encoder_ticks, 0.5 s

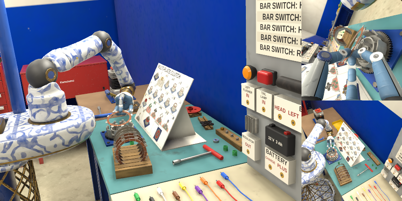R joints -38 72 7 77 -30 108 -9, 357 131 897, -37 -91 -20, 7 19 -98, 0, tips 0 -9 145, 5 4 143, -5 4 143. Torso joints 575. Base. Camera 115 -1289 1355, 25 93 -28, 95 -28 -9
1614,2866,2126,2928,1708,3281,1941,0,0,-9,145,5,4,143,-5,4,143,575,0,0,2048

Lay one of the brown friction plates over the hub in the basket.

1613,2900,2124,2901,1706,3284,1935,25,0,14,129,-20,-12,120,21,-12,120,575,0,0,2048
